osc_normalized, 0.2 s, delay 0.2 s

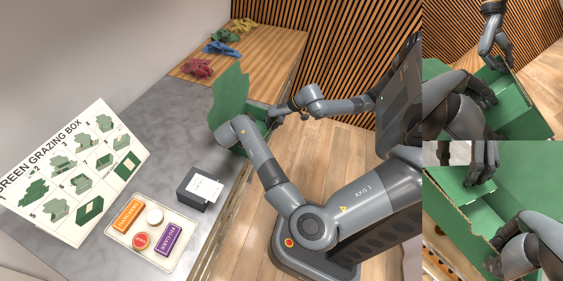R 431 -90 858, 1 -1 -100, 99 14 1, 0, tips 17 40 123, 24 55 125, 6 52 124, -13 48 120. L 506 60 880, -1 -24 -97, 4 97 -24, 47, tips 17 -14 124, 26 -77 125, 6 -79 124, -16 -85 121. Base. Camera 356 658 1555, 30 -59 -75, -89 -45 -1

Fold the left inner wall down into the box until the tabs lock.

[0.000, 0.000, 0.000, 0.000, 0.000, 0.000, 0.99, 0.000, 0.000, 0.000, 0.000, 0.000, 0.000, 0.000, 0.000, 0.000, 0.000, 0.000, 0.000, 0.005, 0.011, -0.007, -0.028, 0.007, -0.002, 0.15, 0.000, 0.020, 0.000, -0.002, 0.017, 0.000, 0.000, 0.016, 0.000, 0.002, 0.019, 0.000, 0.000, 0.000, 0.000]
